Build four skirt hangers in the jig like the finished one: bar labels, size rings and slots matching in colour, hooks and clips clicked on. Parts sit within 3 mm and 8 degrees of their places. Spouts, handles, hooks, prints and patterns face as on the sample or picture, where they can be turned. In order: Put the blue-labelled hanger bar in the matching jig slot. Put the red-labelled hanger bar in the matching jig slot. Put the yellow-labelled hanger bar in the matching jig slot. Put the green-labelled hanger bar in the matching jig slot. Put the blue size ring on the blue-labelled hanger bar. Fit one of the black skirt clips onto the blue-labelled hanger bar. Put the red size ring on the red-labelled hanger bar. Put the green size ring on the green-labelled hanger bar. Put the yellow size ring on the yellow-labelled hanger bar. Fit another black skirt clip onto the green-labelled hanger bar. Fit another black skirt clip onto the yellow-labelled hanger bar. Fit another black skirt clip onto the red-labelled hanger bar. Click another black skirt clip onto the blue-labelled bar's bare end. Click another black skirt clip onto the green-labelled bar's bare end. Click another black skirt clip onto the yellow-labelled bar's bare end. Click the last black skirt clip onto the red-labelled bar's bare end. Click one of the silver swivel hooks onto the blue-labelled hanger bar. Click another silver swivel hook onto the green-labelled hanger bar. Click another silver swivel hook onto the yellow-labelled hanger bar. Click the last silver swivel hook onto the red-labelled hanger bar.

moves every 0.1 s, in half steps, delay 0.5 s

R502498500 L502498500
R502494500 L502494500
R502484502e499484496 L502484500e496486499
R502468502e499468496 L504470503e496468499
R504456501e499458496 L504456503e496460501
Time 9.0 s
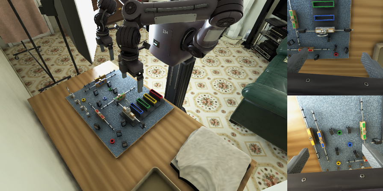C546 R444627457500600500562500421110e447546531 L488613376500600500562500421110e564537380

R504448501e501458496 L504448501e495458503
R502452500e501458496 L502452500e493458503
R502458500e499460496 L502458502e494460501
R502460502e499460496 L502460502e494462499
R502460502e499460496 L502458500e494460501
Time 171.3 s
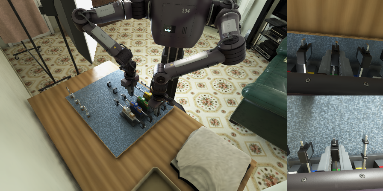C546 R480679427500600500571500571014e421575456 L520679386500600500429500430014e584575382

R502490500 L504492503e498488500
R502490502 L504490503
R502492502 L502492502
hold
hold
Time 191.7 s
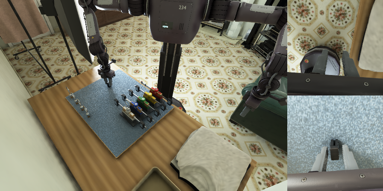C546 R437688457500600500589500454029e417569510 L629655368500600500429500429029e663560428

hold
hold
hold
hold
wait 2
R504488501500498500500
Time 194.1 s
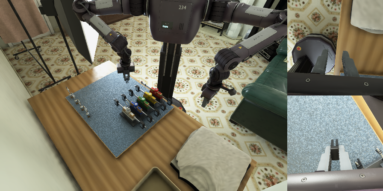C546 R475671451499600506597500526014e417571478 L580662389500600500429500429029e644560407

R559496494502468502500e566484410 L414520539e407524474
R550498494502474500500e560482431 L429522534
R536502495502482500500e546490455 L454518523
R521506498500488500500 L475514513
R510504502 L491506506
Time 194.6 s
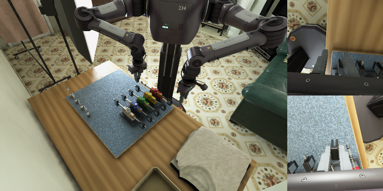C546 R491668449495600507583500556014e426572454 L556665400500600500429500429029e624562397

hold
R502500502
hold
hold
hold
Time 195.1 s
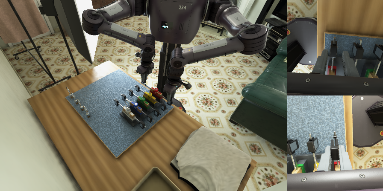C546 R501669447492599507571500571014e441569437 L541671407500600500429500429029e605568393

L502500502
hold
hold
L502498500
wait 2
L503508505
L505520507
L503528505
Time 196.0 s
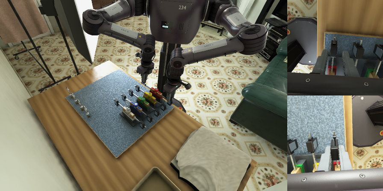C546 R501669447493599507571500570014e441569437 L541671407500600500429500429029e605568393

L502530502
L502526502
L502516502
L502506502
hold
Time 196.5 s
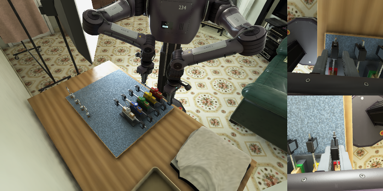C546 R501669447493599507571500570014e441569437 L542675407500600500429500429029e605571393

hold
L502500502500500500471
hold
hold
L500498500
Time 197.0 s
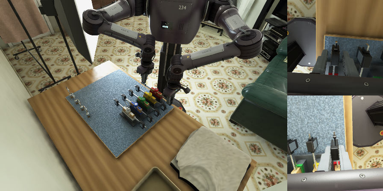C546 R501669447493599507571500570014e441569437 L542679407500600500429500429029e604573393

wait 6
R502502502
R502506502
R502508502
R502506502
R504502501
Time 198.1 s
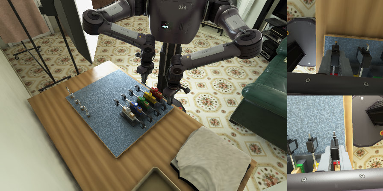C546 R501669447493599507571500570014e441569437 L542679407500600500429500429014e604573393

R507500497
R504502499496500497500
R502504502493500494500
R499506504491500492500
R497506504491500492500
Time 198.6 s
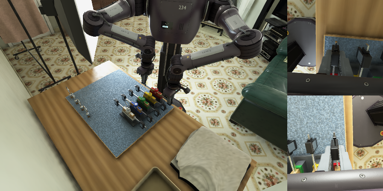C546 R502670447492599507571500570014e441571437 L542679407500600500429500429014e604573393

R499504504495500495500
R502500502
hold
hold
R502510502498500500500
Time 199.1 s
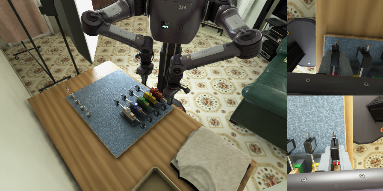C546 R501672447498600502571501570014e437572441 L542679407500600500429500429014e604573393

R500520502498500498500 L502500502
R500524502
R500524502
R502522502 L502502502
R502518502 L502506502
R502518502 L502512502
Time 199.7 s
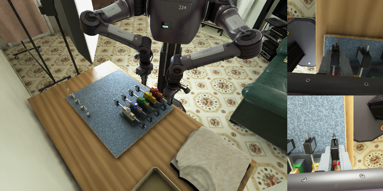C546 R502674447499600501571500570014e436573442 L542679407500600500429500429014e604573393

R502520502 L502522502
R502524502500500500500 L502526502
R502528500e505512495 L502530502
hold
L502530502
